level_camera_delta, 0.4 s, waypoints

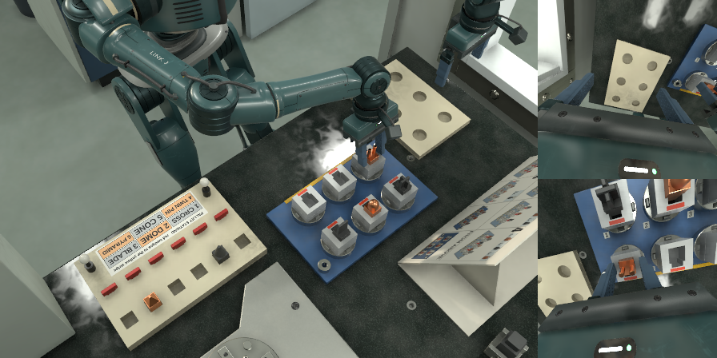R 196 1002 690, 12 98 -17, -79 -1 -61, 41. L 385 901 845, 0 100 0, -76 0 -65, 110. Base. Camera 1085, -2 85 53, 100 2 0

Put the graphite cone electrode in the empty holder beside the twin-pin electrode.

R498458498 L500500500500500500500 B500500500
